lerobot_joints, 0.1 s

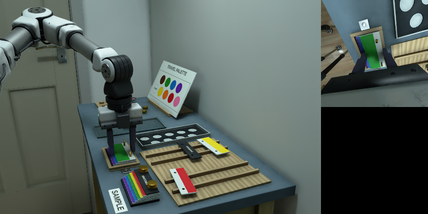R joints -73 107 97 137 83 73 -154, 567 35 29, 0 1 -100, 100 5 0, 47. Torso joints 572. Base. Camera 460 -749 407, 26 91 -31, 96 -28 -2
{"j1.pos": -73.3, "j2.pos": 107.3, "j3.pos": 97.0, "j4.pos": 137.2, "j5.pos": 83.2, "j6.pos": 73.1, "j7.pos": -154.5, "grip.pos": 43, "t1.pos": 571.6, "forward.pos": 0.0, "left.pos": 0.0, "turn_left.pos": 0.0}

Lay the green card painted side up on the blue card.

{"j1.pos": -73.3, "j2.pos": 107.3, "j3.pos": 97.0, "j4.pos": 137.2, "j5.pos": 83.2, "j6.pos": 73.1, "j7.pos": -154.5, "grip.pos": 52, "t1.pos": 571.6, "forward.pos": 0.0, "left.pos": 0.0, "turn_left.pos": 0.0}
